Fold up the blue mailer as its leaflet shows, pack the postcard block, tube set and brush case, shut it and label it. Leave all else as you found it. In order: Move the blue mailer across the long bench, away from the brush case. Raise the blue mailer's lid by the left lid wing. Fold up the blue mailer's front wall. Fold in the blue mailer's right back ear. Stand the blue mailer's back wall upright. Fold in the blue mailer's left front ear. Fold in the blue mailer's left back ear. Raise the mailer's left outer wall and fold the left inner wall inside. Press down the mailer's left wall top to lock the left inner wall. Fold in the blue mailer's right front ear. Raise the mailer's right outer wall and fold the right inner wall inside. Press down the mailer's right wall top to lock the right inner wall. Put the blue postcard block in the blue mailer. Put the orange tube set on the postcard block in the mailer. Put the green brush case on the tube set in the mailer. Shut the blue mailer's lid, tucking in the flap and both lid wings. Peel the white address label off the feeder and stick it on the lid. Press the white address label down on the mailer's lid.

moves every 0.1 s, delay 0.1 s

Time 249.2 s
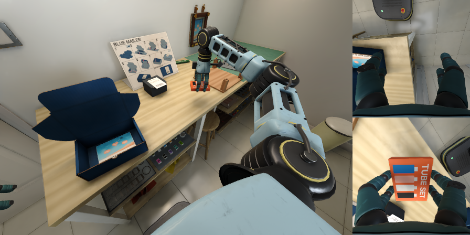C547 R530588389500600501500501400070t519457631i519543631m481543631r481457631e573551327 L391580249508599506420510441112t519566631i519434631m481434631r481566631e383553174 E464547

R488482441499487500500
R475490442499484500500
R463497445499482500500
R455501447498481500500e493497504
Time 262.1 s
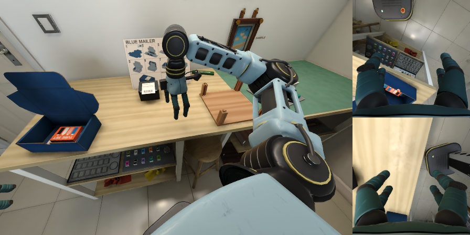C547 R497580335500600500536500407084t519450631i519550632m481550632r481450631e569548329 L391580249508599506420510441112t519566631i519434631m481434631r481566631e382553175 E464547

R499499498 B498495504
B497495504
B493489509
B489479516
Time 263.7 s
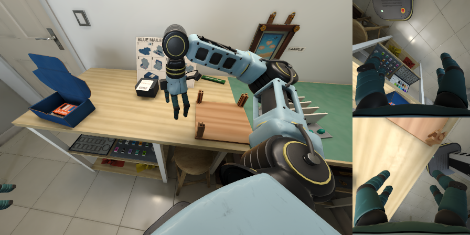C547 R497580335500600500536500407084t519450631i519550632m481550632r481450631e569548329 L391580249508599506420511441112t519566631i519434631m481434631r481566631e382553175 E464547

B471443543
B473448540
B476453536
B478460532
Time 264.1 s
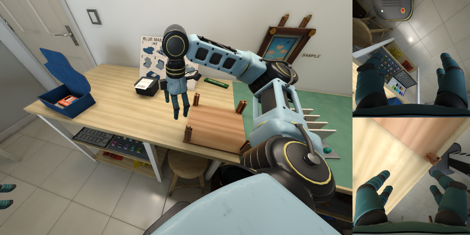C547 R497580335500600500536500407084t519450631i519550632m481550632r481450631e569548329 L391580249508599506420510441112t519566631i519434631m481434631r481566631e382553175 E464547

B482466527
B486474521
B490481515
B494489508
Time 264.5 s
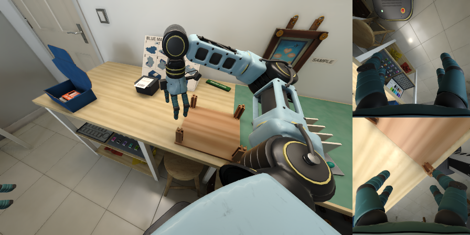C547 R497580335500600500536500407084t519450631i519550632m481550632r481450631e569548329 L391580249508599506420510441112t519566631i519434631m481434631r481566631e382553175 E464547

hold
hold
hold
hold
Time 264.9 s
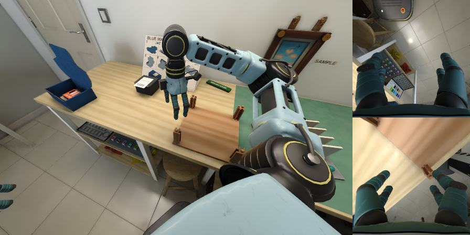C547 R497580335500600500536500407084t519450631i519550632m481550632r481450631e569548329 L391580249508599506420510441112t519566631i519434631m481434631r481566631e382553175 E464547

hold
hold
hold
hold
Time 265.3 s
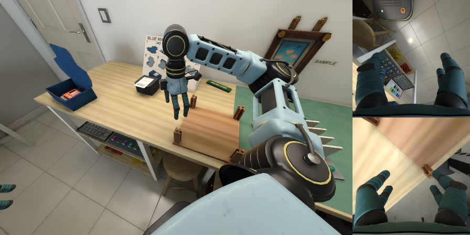C547 R497580334500600500536500407084t519450631i519550632m481550632r481450631e570548329 L391580249508599506420510441112t519566631i519434631m481434631r481566631e382553175 E464547

R514500513502507503500t500509500i500492500m500492500r500509500
R528501526503514506500t500511500i500489500m500489500r500512500
R540501537505520508500t500510500m500489500
R544502541505521509500t500503500m500494500
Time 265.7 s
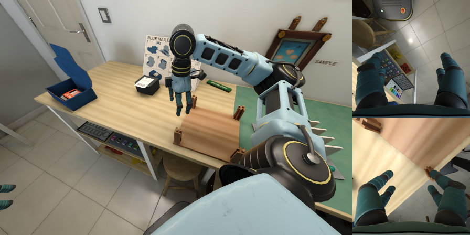C547 R502580339496600502528503404068t519458631i519543632m481543632r481458631e574549327 L391580249509599506420511441112t519566631i519434631m481434631r481566631e383553175 E464547

R544502542506522509500t500513498i500479497m500480497r500521497
R544502542506522509500t500505499i500493499m500493499r500508499
R543501542506522509500t500499500i500502500m500502500r500498500
R544501541506522509500r500491501
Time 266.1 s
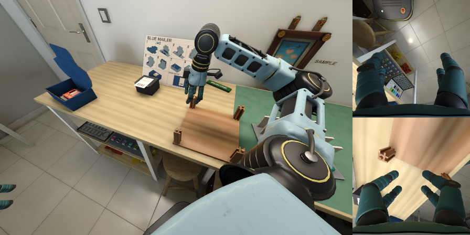C547 R515581354487599510502510401047t519467630i519530630m481530630r481471630e587552318 L391580249508599506420511441112t519566631i519434631m481434631r481566631e382553175 E464547

R544502541506522509500
R543502541506522509500
R543502542506522509500
R541502542506522509500
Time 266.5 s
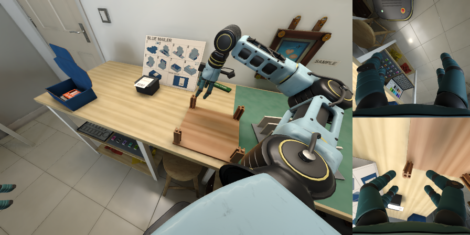C547 R529582368481596520476515404059t519462631i519537631m481537631r481463631e595553311 L391580249508599506420510441112t519566631i519434631m481434631r481566631e382553175 E464547

R538504543506523509500
R533506543506523508500
R528509544506523508500
R523511544506522509500
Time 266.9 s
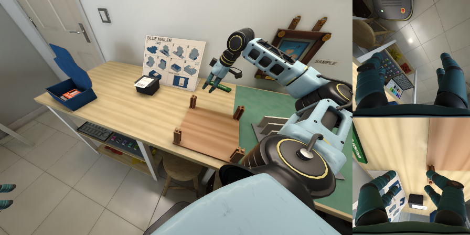C547 R542583383478593530451517414059t519462631i519538631m481537631r481462631e598553307 L391580249508599506420510441112t519566631i519434631m481434631r481566631e382553175 E464547

R520512545506522509500
R519513545506522509500
R518513545506522509500
R518513545506522509500
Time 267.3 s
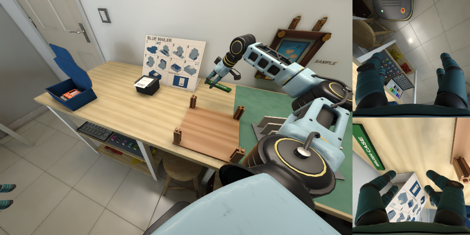C547 R549587398477588541430515430059t519462631i519538631m481537631r481462631e596554308 L391580249508599506420510441112t519566631i519434631m481434631r481566631e382553175 E464547

R518513546506523509500
R518513546506523509500
R518515547506522509500
R518519547506521508500
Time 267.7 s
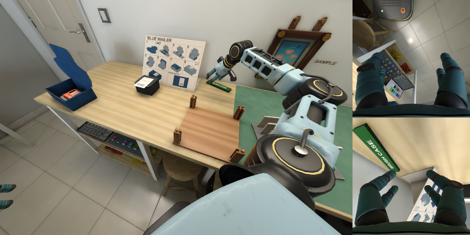C547 R555592414480583551414510451059t519462631i519538631m481537631r481462631e593554313 L391580249508599506420510441112t519566631i519434631m481434631r481566631e382553175 E464547

R518524549506520508500e473504524 Le501500501
R518528548506518507500e468506526
R513521535504513505500e473504520
R507511519503507502500
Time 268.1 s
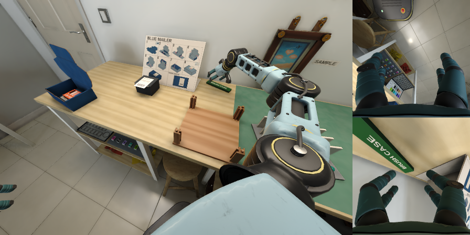C547 R562600430485579559404504471059t519462631i519538631m481538631r481462631e584556320 L391580249508599506420510441112t519566631i519434631m481434631r481566631e382554175 E464547

hold
hold
hold
R498500499
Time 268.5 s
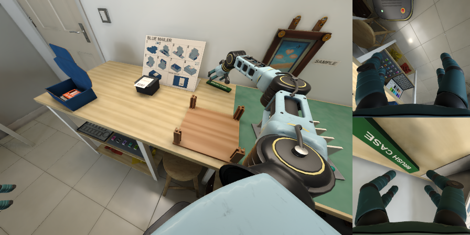C547 R563601433487578561403503475059t519462631i519538631m481538631r481462631e581557323 L391580249508599506420510441112t519566631i519434631m481434631r481566631e382554175 E464547

R499506501500501500500
R502515504500502500500
R503522505500503500500
R503523504
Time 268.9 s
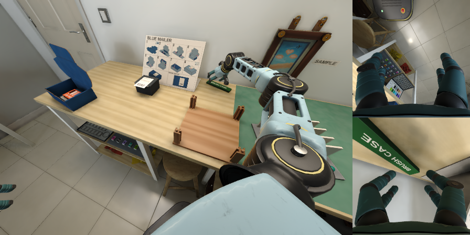C547 R563605434487578561403503476059t519462631i519538631m481538631r481462631e580557323 L391580249508599506420510441112t519566631i519434631m481434631r481566631e382554175 E464547

R501520501
R500514500
R500508499
R500503499
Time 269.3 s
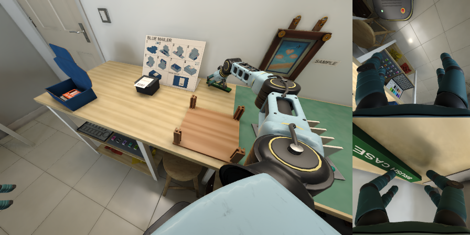C547 R564611435488578562403504477059t519462631i519538631m481538631r481462631e578560325 L391580249508599506420510441112t519566631i519434631m481434631r481566631e382554175 E464547

R499503497499499500500
R498502494498499500500
R497502488496498500500
R495502481494497499500
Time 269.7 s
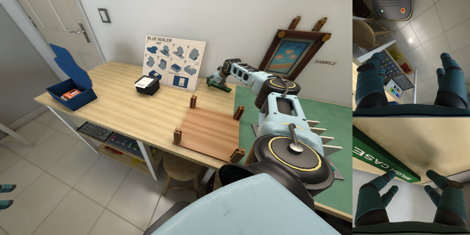C547 R563611434489578562403504477061t518461631i519538631m481538631r481462631e578560325 L391580249508599506420510441112t519566631i519434631m481434631r481566631e382554175 E464547

R492502474491495498500t501502500
R489502468488494498500
R488503463487493497500t501503500
R487503460486493497500
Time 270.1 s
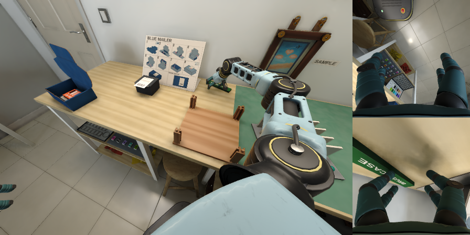C547 R560612426488584553404505471061t518461631i519538631m481538631r481462631e582559322 L391580249508599506420510441112t519566631i519434631m481434631r481566631e382554175 E464547

R486501459486492496500
R486499458485492495500t500499500
R486499458486492495500t500499500
R487500460486492495500
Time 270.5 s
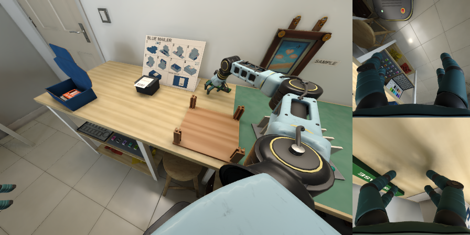C547 R556613413488592539407504463059t519462631i519538631m481538631r481462631e586557319 L391580249508599506420510441112t519566631i519434631m481434631r481566631e382554175 E464547

R489500464488493495500
R490500470490494496500
R492500476492495497500
R494500482494497498500
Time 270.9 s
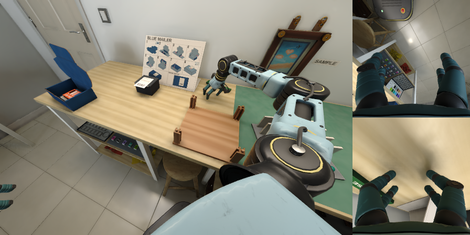C547 R552613401491596526411504455059t519462631i519538631m481538631r481462631e588557317 L391580249508599506420510441112t519566631i519434631m481434631r481566631e382554175 E464547

R496496488495497498500
R498489493
R500481496495495498500
R503474497493491497500
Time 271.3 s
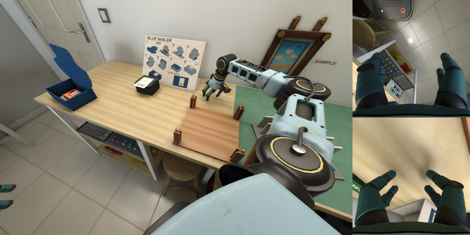C547 R551612398492597521412503452059t519462631i519538631m481538631r481462631e588556317 L391580249508599506420510441112t519566631i519434631m481434631r481566631e382554175 E464547

R509475498490486495500
R516479501489484494500
R522486502489483494500e481494514 Le501500501
R526490504490483494500
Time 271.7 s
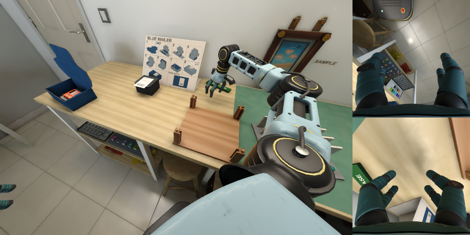C547 R555604397495599509420502439059t519462631i519538631m481538631r481462631e585556320 L391580249508599506420510441112t519566631i519434631m481434631r481566631e382554175 E464547

R523493503492486495500
R515496501495491496500
hold
hold
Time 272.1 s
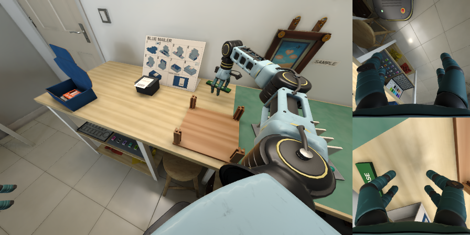C547 R561603398499600500430500428059t519462631i519538631m481538631r481462631e579554324 L391580249508599506420510441112t519566631i519434631m481434631r481566631e382554175 E464547

R501499499
hold
R500499501501501501500t500494500i500506500m500506500r500494500
R501499508505504503500t500489500i500511500m500512500r500489500
R502499517511508506500
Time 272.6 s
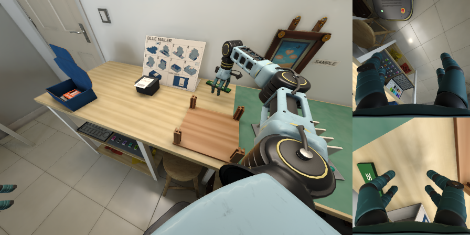C547 R562603399500600500430500428065t519459631i519540631m481540631r481460631e579554324 L391580249508599506420510441112t519566631i519434631m481434631r481566631e382554175 E464547

R503499523515511508500r500493500
R503499526517512508500
R503499527517513509500
R502499528517513509500
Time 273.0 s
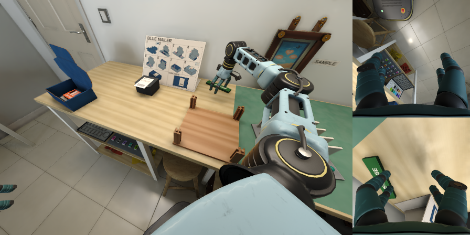C547 R562603407492598516422504437081t519451631i519548631m481549631r481452631e581555323 L391580249508599506420510441112t519566631i519434631m481434631r481566631e382554175 E464547

R502499528517513509500
R502499528518513509500
R502500529518513509500
R503501531518513509500
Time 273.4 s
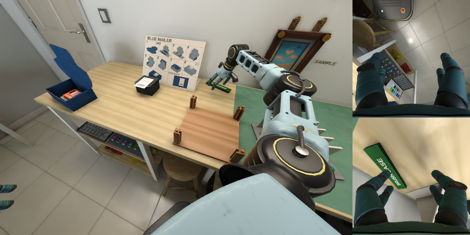C547 R563603417487593535413507450081t519451631i519548631m481549631r481451631e582556322 L391580249508599506420510441112t519566631i519434631m481434631r481566631e382554175 E464547

R503502532518513509500
R503503534518513509500
R503504534518513509500
R502504535518513509500
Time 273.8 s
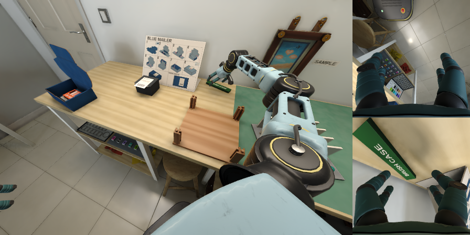C547 R564604428484582555407506465081t519451631i519548631m481549631r481451631e582557322 L391580249508599506420510441112t519566631i519434631m481434631r481566631e382554175 E464547

R502504535518513509500
R502506533517512509500
R502513523512509506500
R501521512507505503500
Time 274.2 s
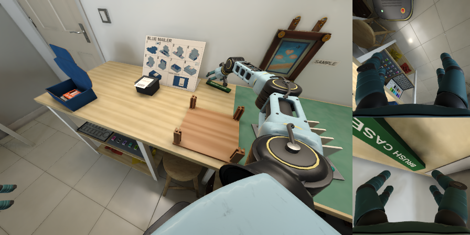C547 R564605439485571569403502477081t519451631i519548631m481549631r481451631e578560324 L391580249508599506420510441112t519566631i519434631m481434631r481566631e382554175 E464547

R500523504
R500520500
R499512499
R498506497
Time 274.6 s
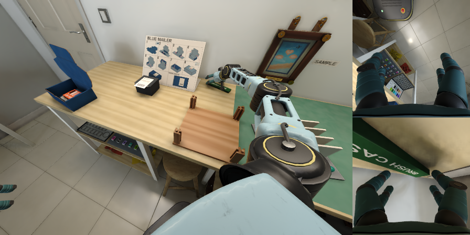C547 R565613442486566574402500482081t519451631i519548631m481549631r481451631e575564325 L391580249508599506420510441112t519566631i519434631m481434631r481566631e382554175 E464547

R497501495
R495500492
R494499488498499500500
R494499484494497499500
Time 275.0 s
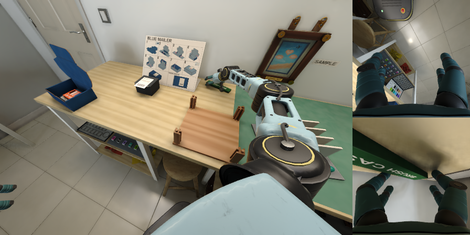C547 R563614441487566574402500482081t519451631i519548631m481549631r481451631e576564325 L391580249508599506420510441112t519566631i519434631m481434631r481566631e382554175 E464547

R493499477490495498500
R491499471487493497500
R489499466484492496500
R488499462482491496500
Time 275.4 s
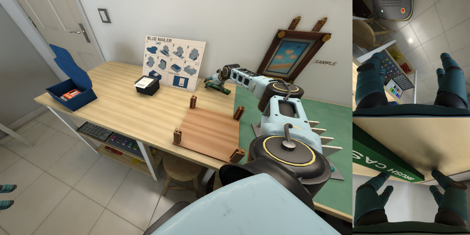C547 R561614433484574566403500476081t519451631i519548631m481549631r481451631e580562323 L391580249508599506420510441112t519566631i519434631m481434631r481566631e382554175 E464547

R486500460481490495500
R486500459480490494500
R486500459481490493500
R487500459481490493500
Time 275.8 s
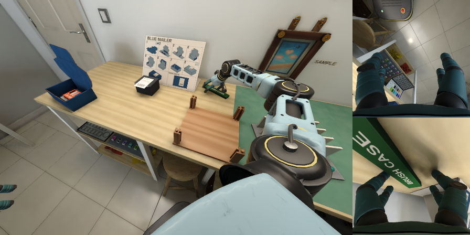C547 R557615422483585550405500468081t519451631i519548631m481549631r481451631e584560320 L391580249508599506420510441112t519566631i519434631m481434631r481566631e382554175 E464547

R488500462483491493500e500494501 Le501500501
R489500466484492494500
R491500472487493494500
R493499478490495495500t500503500i500498500m500497500r500503500
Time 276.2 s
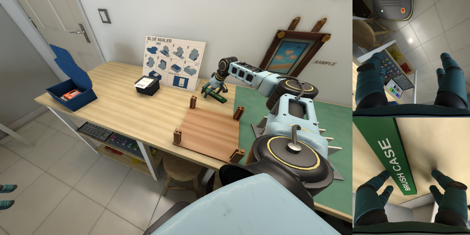C547 R553616408487595529410500457081t519451631i519548631m481549631r481451631e585558320 L391581249508599506420510441112t519566631i519434631m481434631r481566631e382554175 E464547

R497495488492496496500t500508500i500490500m500490500r500510500
R501489495493496497500t500516500i500476499m500476499r500524499
R505483497492492496500t500526497i500462493m500462493r500537493
R509480495491487495500t500532492i500455484m500455485r500545484
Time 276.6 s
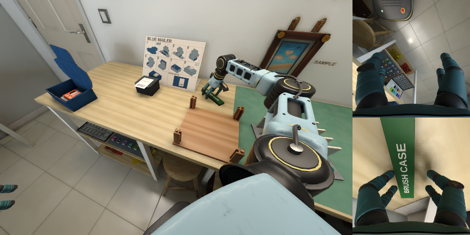C547 R552615404490597520412500453064t519459631i519539632m481540632r481461632e583558321 L391581249508599506420510441112t519566631i519434631m481434631r481566631e382554175 E464547

R513480492490483493500t500495500i500511500m500510500r500490500
R516483489490481493500
R518486488490481492500t500481504r500471507
R519489488491482493500i500514502m500514502r500486502
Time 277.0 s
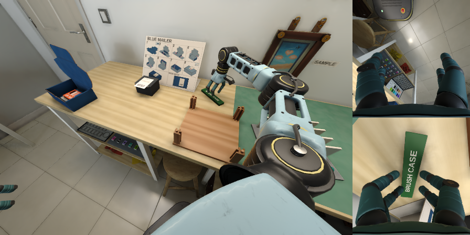C547 R556608402494600507422500437047t519466631i519529630m481529630r481471630e580557324 L391581249508599506420510441112t519566631i519434631m481434631r481566631e382554175 E464547

R515493491494487494500
hold
R503498497
hold
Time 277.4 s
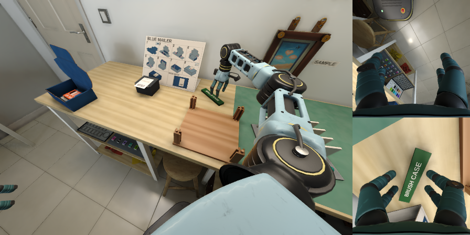C547 R561606399500600500432500427059t519462631i519538631m481538631r481463631e578556324 L391581249508599506420510441112t519566631i519434631m481434631r481566631e382554175 E464547

hold
R500499499500500500500
hold
R498499501500503500500
R495499504500509500500
R492499506500515500500
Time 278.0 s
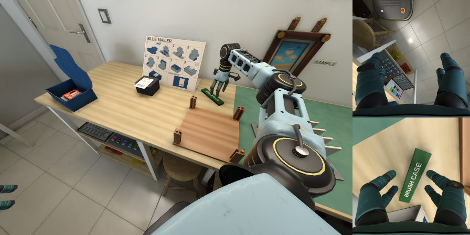C547 R561606399500600500432500427059t519462631i519538631m481538631r481462631e578556325 L391581249508599506420510441112t519566631i519434631m481434631r481566631e382554175 E464547

R490499508500518500500
R490501508500519500500
R490504508501517500500
R492512506501514500500
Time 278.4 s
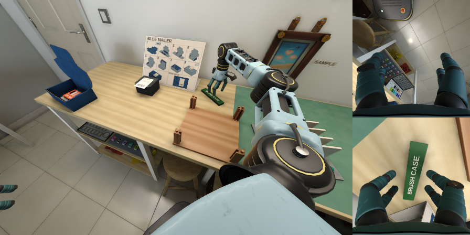C547 R558606401500600499421500438059t519462631i519538631m481538631r481462631e573556327 L391581249508599506420510441112t519566631i519434631m481434631r481566631e382554175 E464547

R494523504501510500500
R497528501500506500500
R499526500
R500518499
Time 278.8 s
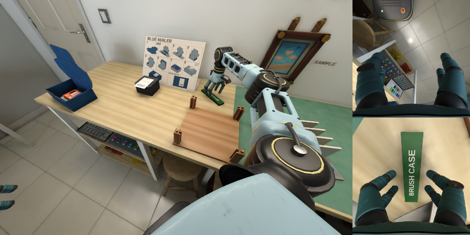C547 R556611404500600500413500451059t519462631i519538631m481538631r481462631e570558329 L391581249508599506420510441112t519566631i519434631m481434631r481566631e382554175 E464547

R500510499
hold
hold
Rt500512500i500488500m500488500r500512500
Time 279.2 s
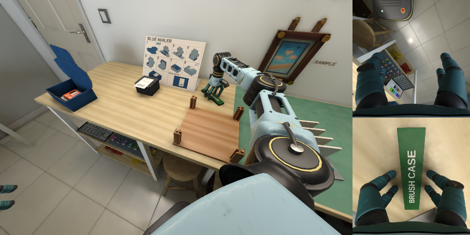C547 R556617404500600500412500452059t519462631i519538631m481538631r481462631e570560329 L391581249508599506420510441112t519566631i519434631m481434631r481566631e382554175 E464547

hold
Rt500512500i500488500m500488500r500512500
Rt500503499i500496499m500496499r500504499
Rt500506498i500492498m500492498r500508498
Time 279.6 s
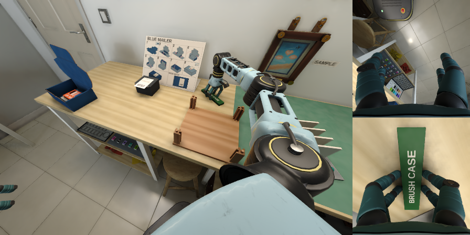C547 R556618404500600500412500452038t519473631i519528631m481528632r481473631e570560329 L391581249508599506420510441112t519566631i519434631m481434631r481566631e382554175 E464547

Rt500509497i500487496m500487496r500512496
Ri500486497m500486497r500513497
Ri500487497m500487497
hold
hold
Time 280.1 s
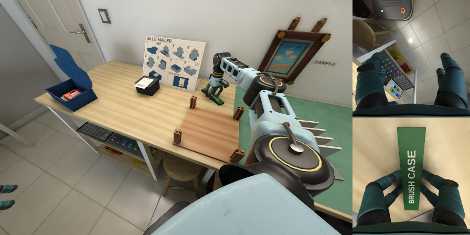C547 R556618404500600500412500452035t519475630i519526631m481526631r481475631e570560329 L391581249508599506420510441112t519566631i519434631m481434631r481566631e382554175 E464547

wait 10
R498498498
hold
hold
R500499498
hold
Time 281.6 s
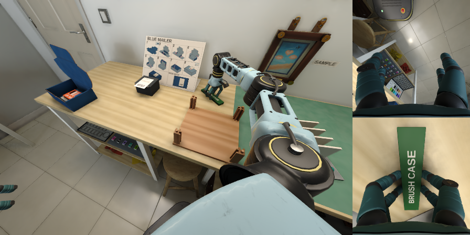C547 R555617404500600500412500452035t519475630i519526631m481526631r481475631e570560328 L391581249508599506420510441112t519566631i519434631m481434631r481566631e382554175 E464547

hold
hold
R500493499
R500485498
R499467495
